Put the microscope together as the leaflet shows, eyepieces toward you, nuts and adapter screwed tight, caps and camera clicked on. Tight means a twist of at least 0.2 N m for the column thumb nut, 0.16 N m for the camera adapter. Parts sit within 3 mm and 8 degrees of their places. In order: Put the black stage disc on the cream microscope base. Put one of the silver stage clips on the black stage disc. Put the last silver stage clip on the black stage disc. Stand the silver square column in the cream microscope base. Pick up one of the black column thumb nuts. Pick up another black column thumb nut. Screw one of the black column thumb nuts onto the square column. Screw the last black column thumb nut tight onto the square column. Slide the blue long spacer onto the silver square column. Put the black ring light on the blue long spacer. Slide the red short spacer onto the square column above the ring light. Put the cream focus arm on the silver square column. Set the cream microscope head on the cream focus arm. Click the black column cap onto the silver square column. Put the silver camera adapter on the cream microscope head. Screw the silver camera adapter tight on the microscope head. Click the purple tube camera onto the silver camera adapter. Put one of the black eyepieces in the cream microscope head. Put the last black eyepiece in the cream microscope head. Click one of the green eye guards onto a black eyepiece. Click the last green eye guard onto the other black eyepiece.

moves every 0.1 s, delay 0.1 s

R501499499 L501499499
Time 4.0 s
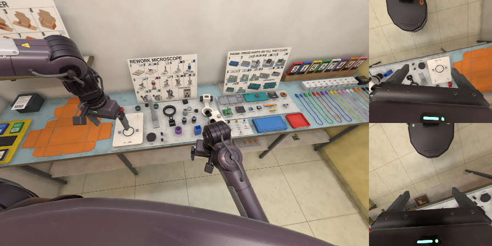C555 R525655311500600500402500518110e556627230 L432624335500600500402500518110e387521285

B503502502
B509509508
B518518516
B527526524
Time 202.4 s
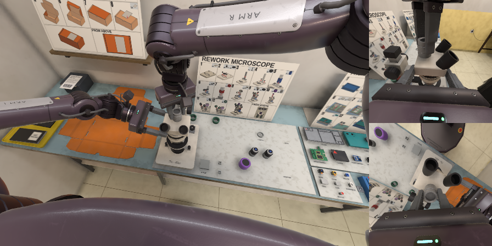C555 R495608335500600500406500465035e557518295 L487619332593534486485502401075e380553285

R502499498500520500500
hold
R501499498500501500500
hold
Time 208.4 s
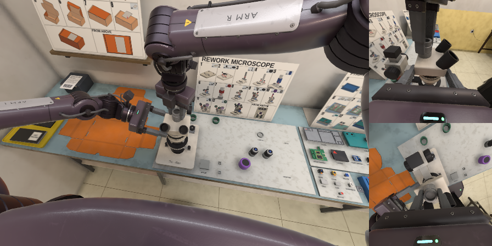C555 R495608335500600500580500440035e556518295 L487619332593534486485502401075e380553285

R502499498500541500500e496500500
R502499498500528500500
R502499498500512499500
hold
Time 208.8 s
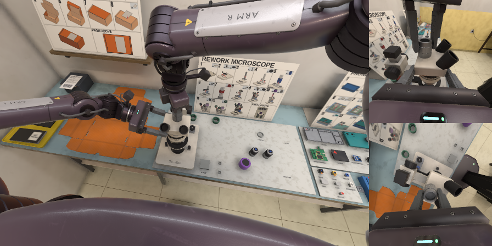C555 R495608335500600500530500404035e556518295 L487619332593534486485502401075e380553285

hold
R502499498500507500500
R502499498500515500500e496499500
R502499498500521500500e495497499
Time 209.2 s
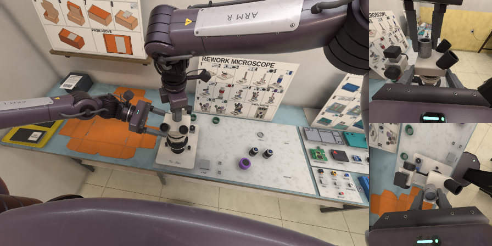C555 R495608335500600500523500403035e556519295 L487619332593534486485502401075e380553285

R502499498500525500500
R502499498500527500500e496502501
R502499498500528500500e495499499
R502499498500528500500
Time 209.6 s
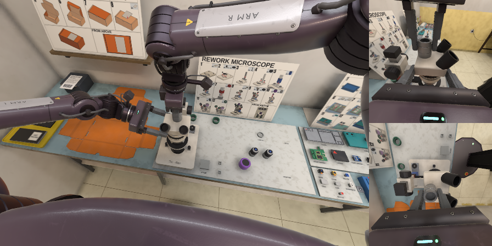C555 R495608335500600500492500400035e556518295 L487619332593534486485502401075e380553285

R502499498500527500500e497502501
R502499498500528500500e496499500
R502499498500527500500
R502499498500520500500
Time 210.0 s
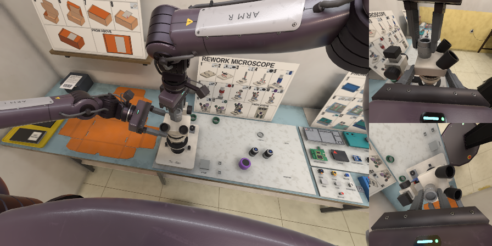C555 R495608335500600500447500415035e556518295 L487619332593534486484502401075e380553285

R501499498500500500500 L501499498500500500500
hold
L501499498
hold
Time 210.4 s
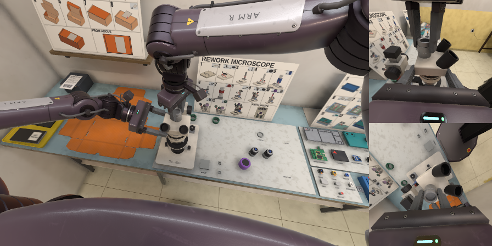C555 R495608335500600500439500421035e556519295 L487619332593534487485503401075e380553285

hold
R501499499500500500500
R500499499501507500500
R500499498501516500500e497499499
R500499498500525500500e496498499
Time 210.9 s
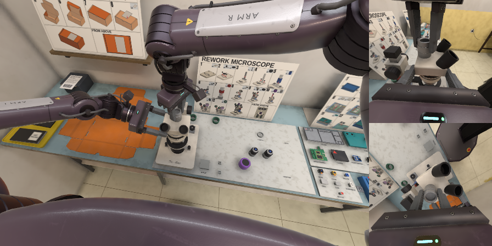C555 R495608335500600500436500423035e556519295 L487619332593534486484503401074e380553285

R501499498500530500500
R501499498500528501500
R501499498500522501500
R501499498500513500500
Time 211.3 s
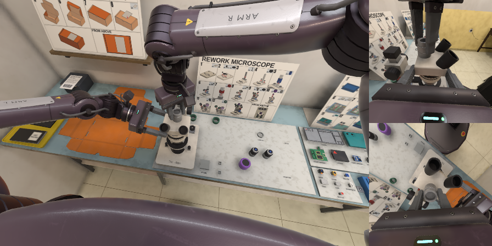C555 R495608335500600500412500453036e557520296 L487619332593534485483503401074e381553286

hold
hold
R501499498500501500504
hold
R501499498500501500522 L501499498499499500518
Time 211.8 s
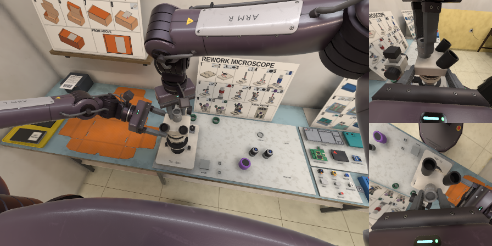C555 R495608335500600500407500463035e557521296 L487619332593534485483503401074e381553286

hold
hold
hold
hold
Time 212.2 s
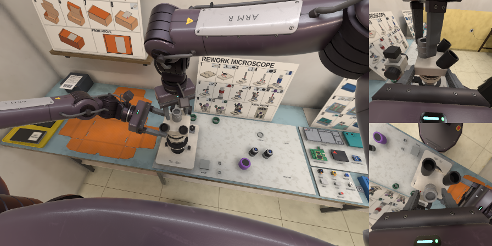C555 R495608335500600500407500463057e557521296 L487619332593534486484503401074e380553285

L501499500
R501495499e496494497 L497497500
R501486499e495485492 L489495501
R504476497500498500500e499481490 L478492502499499502500
